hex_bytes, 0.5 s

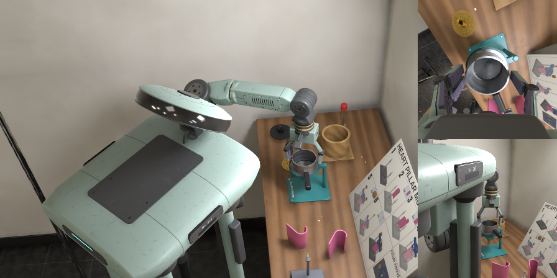R 157 1335 1297, 0 100 0, 92 0 -38, 92. Base. Camera 1499, -9 68 73, 99 13 0

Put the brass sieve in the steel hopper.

A3D6785927FE7F08C3AB4800800800
